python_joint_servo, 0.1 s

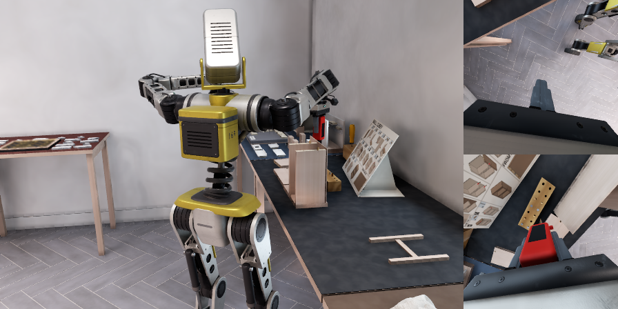R joints 107 11 -125 43 -55 82 125, 605 -163 1058, 0 0 -100, -98 19 0, 42. L joints 113 59 -102 115 104 -92 -35, 392 243 1088, 1 0 -100, -100 0 -1, 0. Torso joints 462. Base. Camera -1186 -710 1432, 84 47 -25, 48 -88 -3
right.servo_j([1.874, 0.199, -2.184, 0.749, -0.961, 1.439, 2.180])
right.gripper.move(0.042)
left.servo_j([1.979, 1.028, -1.778, 2.000, 1.813, -1.609, -0.618])
left.gripper.move(0.000)
torso.move(0.462)
base.move(0.000, 0.000, 0.000)

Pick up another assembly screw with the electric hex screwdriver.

right.servo_j([1.861, 0.260, -2.196, 0.797, -0.981, 1.400, 2.160])
right.gripper.move(0.032)
left.servo_j([1.979, 1.030, -1.778, 2.001, 1.813, -1.609, -0.618])
